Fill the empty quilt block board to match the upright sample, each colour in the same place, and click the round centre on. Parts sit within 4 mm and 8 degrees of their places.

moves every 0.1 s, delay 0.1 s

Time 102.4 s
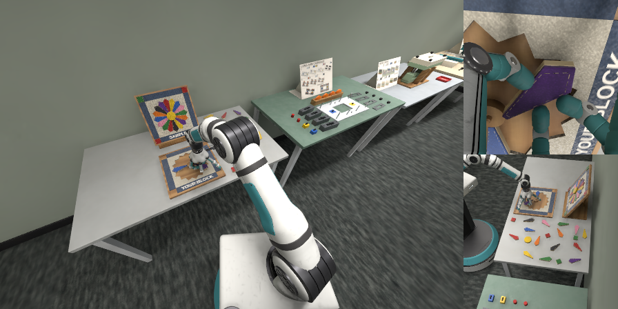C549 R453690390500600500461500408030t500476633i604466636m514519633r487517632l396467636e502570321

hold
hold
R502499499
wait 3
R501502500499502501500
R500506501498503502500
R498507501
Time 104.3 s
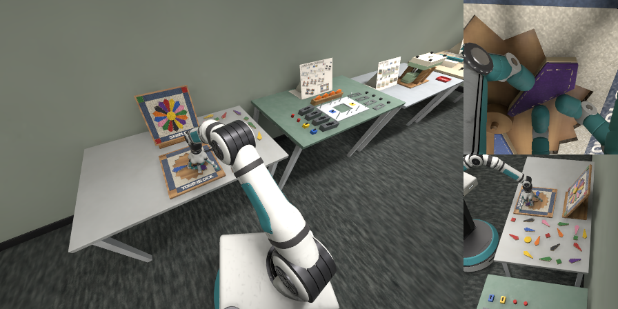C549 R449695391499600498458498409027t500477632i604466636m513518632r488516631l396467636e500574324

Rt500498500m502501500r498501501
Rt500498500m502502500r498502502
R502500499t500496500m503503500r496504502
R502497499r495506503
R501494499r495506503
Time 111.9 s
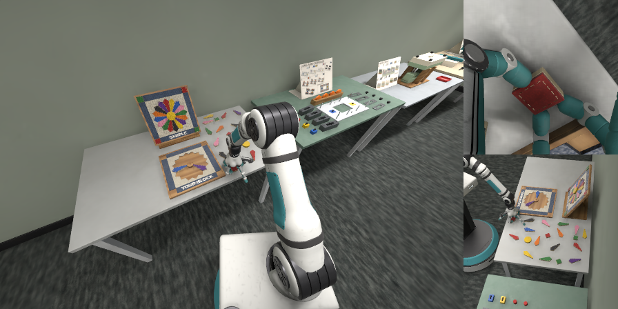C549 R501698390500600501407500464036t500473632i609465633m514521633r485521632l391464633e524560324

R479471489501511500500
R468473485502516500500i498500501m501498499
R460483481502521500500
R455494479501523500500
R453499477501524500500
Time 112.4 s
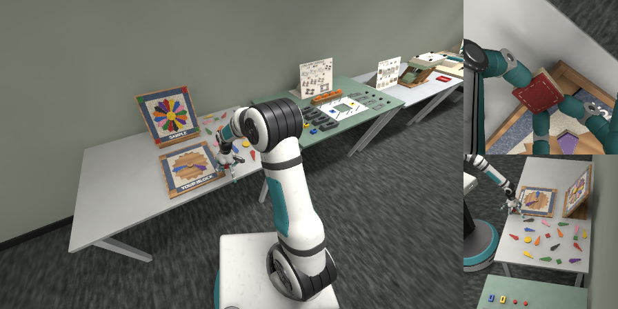C549 R488685384500600503401501487036t500473632i604466636m515521633r485521632l393465634e519553315

R452499477502524500500
R452499477502524501500
R452499477502525501500
R453499477502525501500
R452499477503525502500
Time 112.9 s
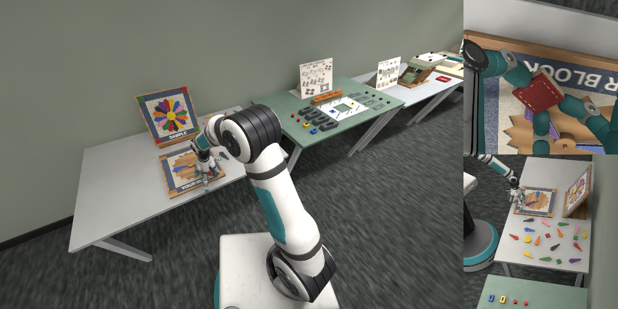C549 R462685372503600506405501532036t500473632i604466636m515521633r485521632l393465634e508554309

R452499476503525502500
R452499476502524502500
R451500477502524502500
R452503477502525502500
R456507479503523502500
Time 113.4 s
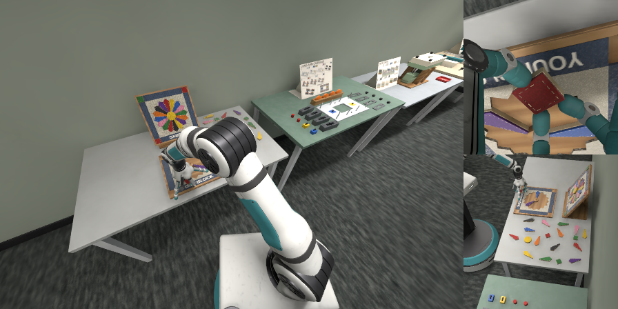C549 R436686360504600509429496570036t500473632i604466636m515521633r485521632l393465634e495559304

R463512481503519502500
R474512486502513502500
R485510492501508502500t500502499r499498500l501500501
R494505496500504501500
hold
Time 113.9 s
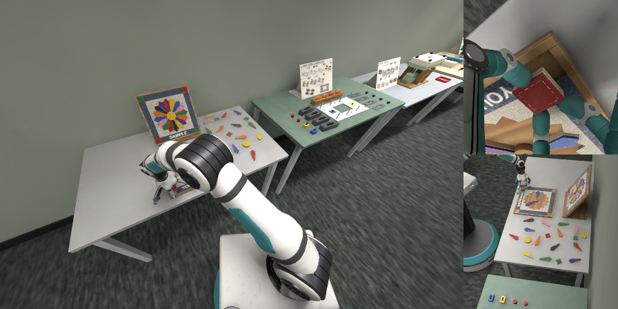C549 R419692352505599512454492589036t500473632i604466636m515521633r485521633l393465634e484568301

Rl500500499
hold
hold
R501503499
R502506499501501499500
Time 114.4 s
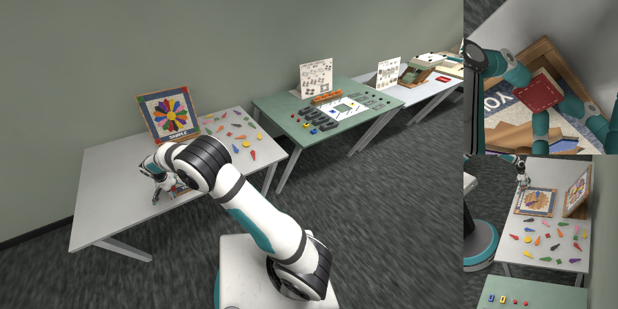C549 R418692352505599511454492589036t500473632i604466636m515521633r485521633l396466637e484568301

R502506499501501498500
R501504499
R500501497
R499499495
R500499495
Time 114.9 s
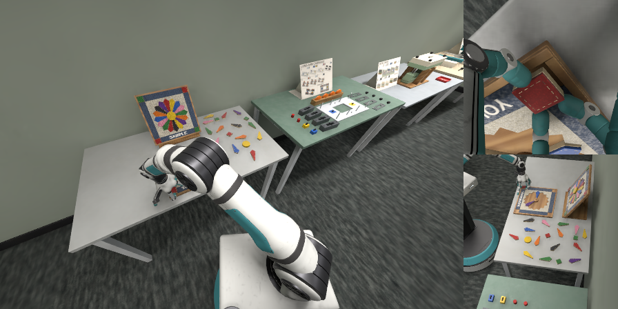C549 R418695351507599512455492589036t500473632i604466636m515521633r485521633l397467638e483570301

hold
R501500499497500501500
R501501500494500502500
R502502501493500503500
R501501501493500503500m500499500r500499499l496499497
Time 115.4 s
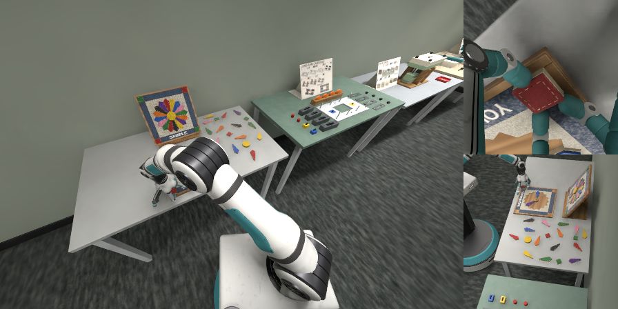C549 R418695350505600508455495589036t500473632i604466636m515521633r484521633l397467638e483570302

R501500500495500502500t500501500l499500499
Rt500499500m500501500r500501500l500500501
Rl501500501
Rt500498500m501501500r499501500
hold
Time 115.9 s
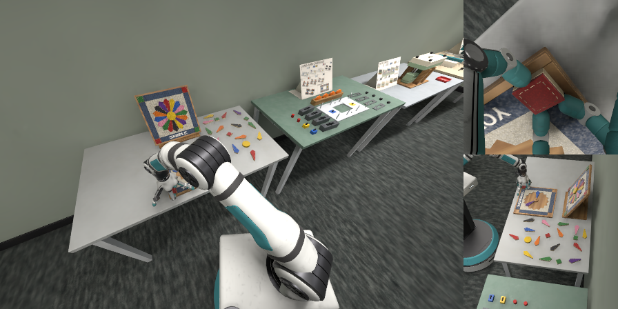C549 R418696351503600501455500589038t500472632i604466636m515522633r485522633l398467638e484571304

R501498499t500497500m503502500r497503500
R501495499t500498500
R501493499i502500499m502503500l498499499
R501494499i504499497l495498496
Ri506498495l493498494
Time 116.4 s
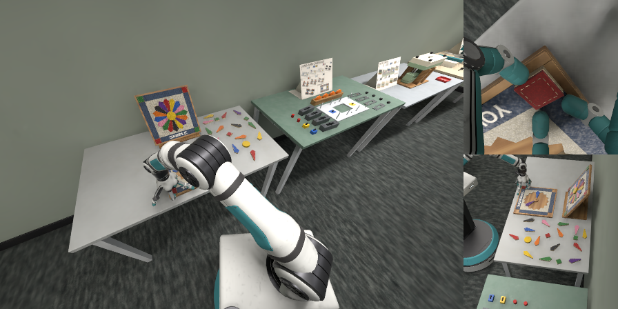C549 R418694351503600501455500589045t500469632i604466636m518524633r482525633l397466637e484570304

Ri506498495l493498494
Ri505498496l496499496
Ri504499497l496499496
R501495499l496499496
R502490500l498499498
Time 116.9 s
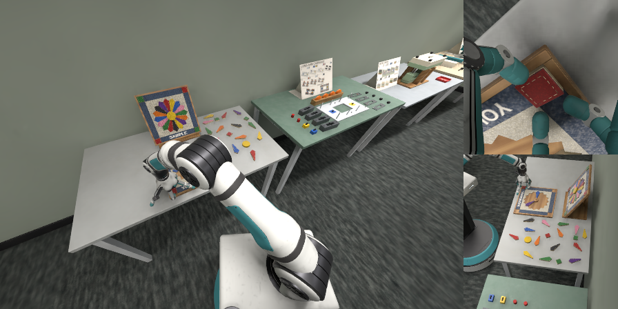C549 R418694350503600501455500589046t500469632i612463630m518525633r482525633l392465633e484570304

R507486502500501500500l495498496
R515484506500503500500l498499498
R527483512500506500500l496499496
R540484518500509500500
R550490522500511501500
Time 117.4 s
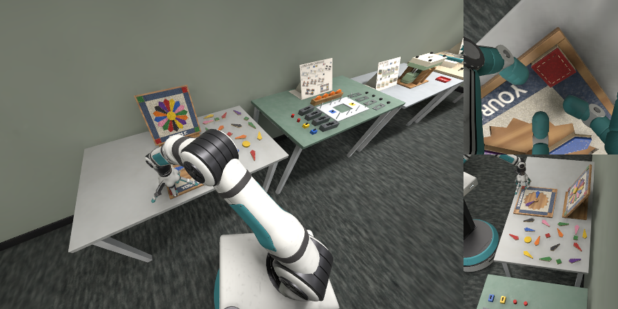C549 R426687355503600501461500592046t500469632i613463629m518525633r482525633l389464631e492562304

R556495525501513501500
R559495526501513500500
R559492526500513499500
R559489527500513500500
R559487527500513500500
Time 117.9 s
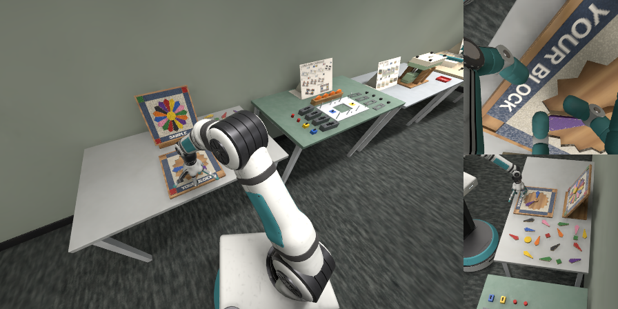C549 R453684367502600501481500598046t500469632i613463629m518525633r482525633l387464629e504556308

R559486526501513500500
R559486526501513499500
R559486526500513499500
R559486527500513500500
R558486527500513500500
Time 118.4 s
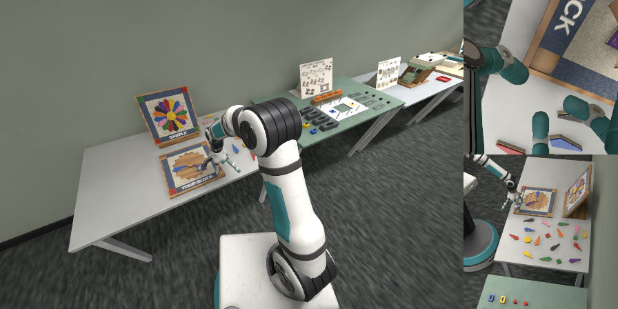C549 R483677382501600500505500600046t500469632i613463629m518525633r482525633l387464629e519550311

R558486526500513500500
R559486526501513499500
R559486527501513499500
R559486527500513500500
R559487527500513500500
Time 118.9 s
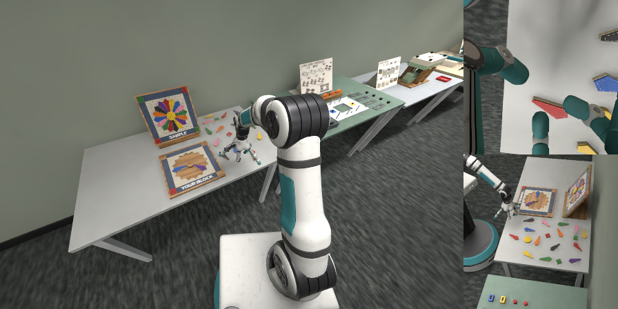C549 R514670397501600500529499596046t500469632i613463629m518525633r482525633l387464629e532549315

R558487526500513500500
R558486526501513500500
R559486526501513499500
R559487526500513499500
R558487527500513500500
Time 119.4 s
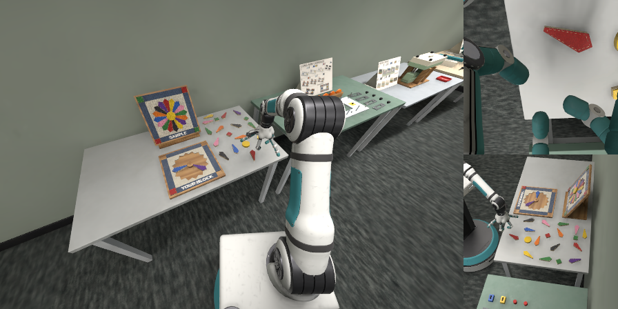C549 R545663412500600500551500586046t500469632i613463629m518525633r482525633l387464629e544554321

R558486527501513500500
R559486526501513500500
R559486526500513500500
R557487526500513500500
R555488525500513499500
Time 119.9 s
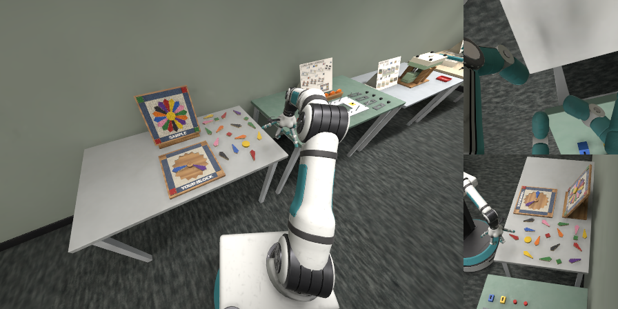C549 R576656427500600500570500571046t500469632i613463629m518525633r482525633l387464629e557565330

R550489522501511499500
R538491516501508499500
R519495507501504500500
hold
hold
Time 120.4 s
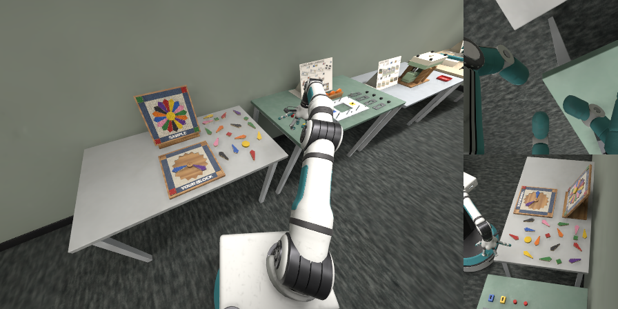C549 R597652436500600500582500558046t500469632i613463629m518525633r482525633l387464629e567583339

R499498499501500499500
hold
B501500501
B505498504
B512495509
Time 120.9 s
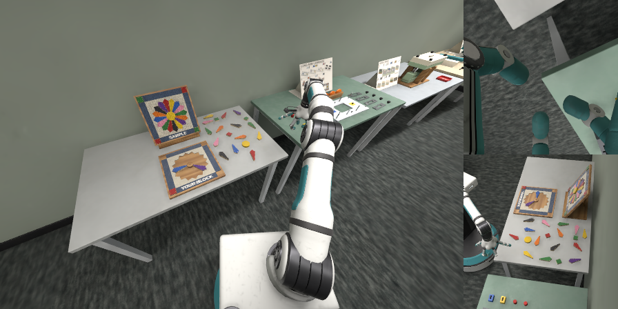C549 R597652437500600501582499558046t500469632i613463629m518525633r482525633l387464629e567583339

B519492515
B526490521
B533488526
B538486530
R500499499 B542485534
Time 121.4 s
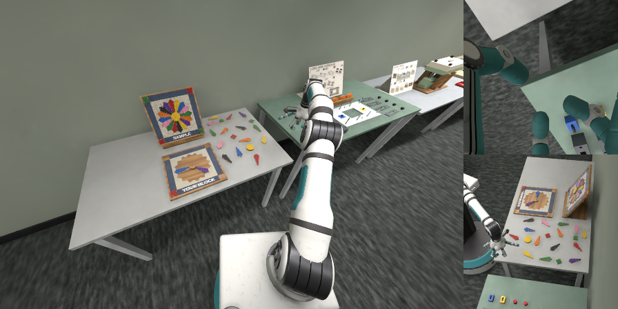C549 R597652437500600501582499558046t500469632i613463629m518525633r482525633l387464629e567583342

B546484537
B549483539
B551482541
B551481541
B551482541
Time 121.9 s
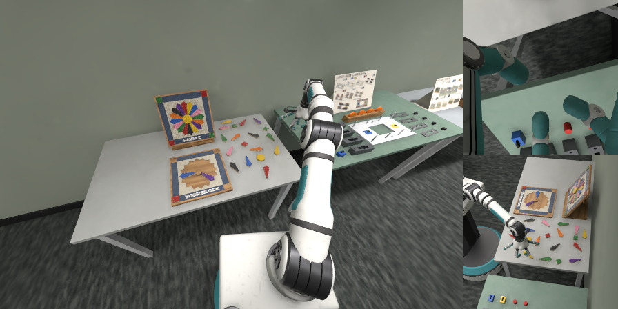C549 R597652437500600501582499558046t500469632i613463629m518525633r482525633l387464629e567583339

B549483539
B546483537
B542484534
B538486531
B533488526
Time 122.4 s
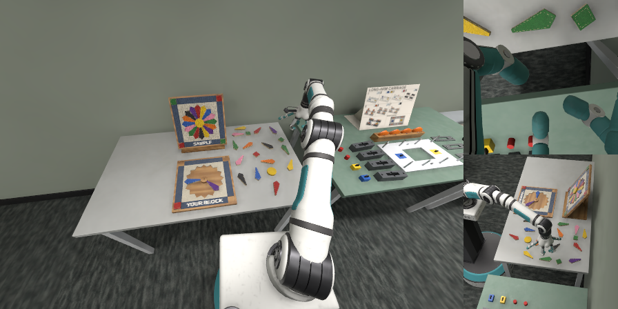C549 R597652436500600501582499558046t500469632i613463629m518525633r482525633l387464629e567582338

B527490521
B520493516
B512495511
B505498505
hold
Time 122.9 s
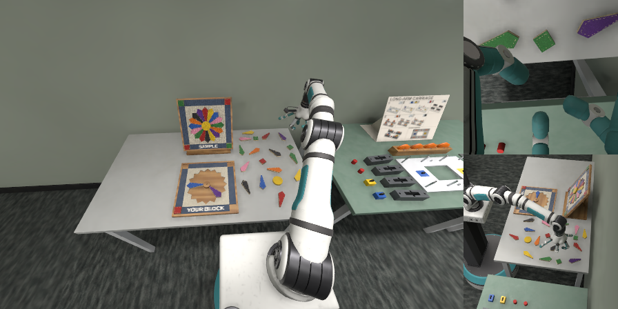C549 R597652436500600501582499558046t500469632i613463629m518525633r482525633l387464629e567582338

hold
hold
hold
hold
hold
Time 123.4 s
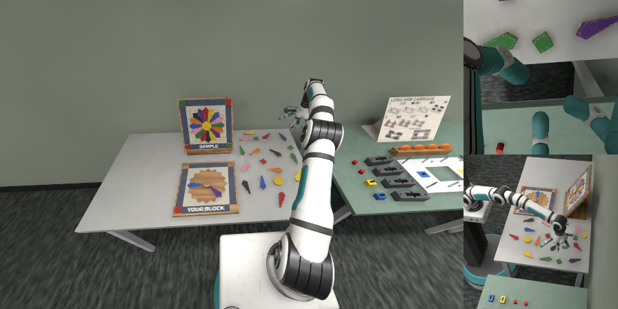C549 R597652437500600501582499558046t500469632i613463629m518525633r482525633l387464629e567582339

R501505499
R502513500
R503528500500501500500
R504539501
R506550502500502500500
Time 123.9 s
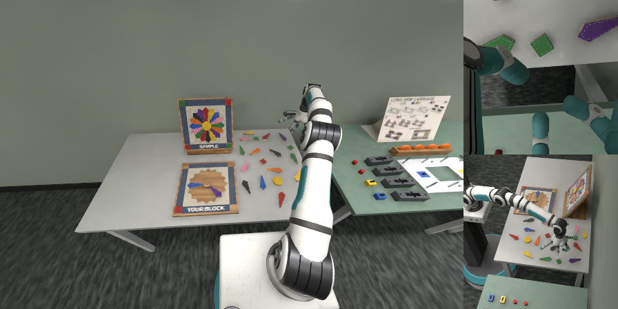C549 R598660437500600501582499557046t500469632i613463629m518525633r482525633l387464629e568585340

R507555503500502500500
R507553502
R505545501500501500500
R503531501
R502519500
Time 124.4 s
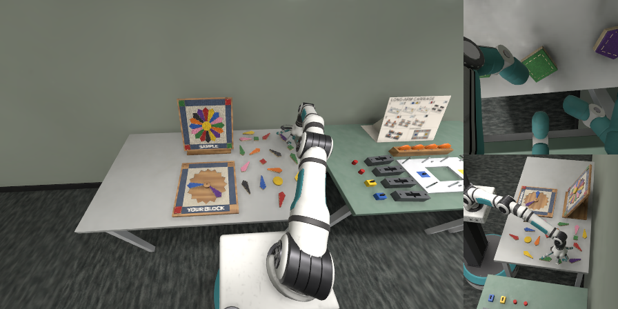C549 R601687439500600500584500555046t500469632i613463629m518525633r482525633l387464629e570600344

R501508500
R500502499
hold
hold
hold
hold
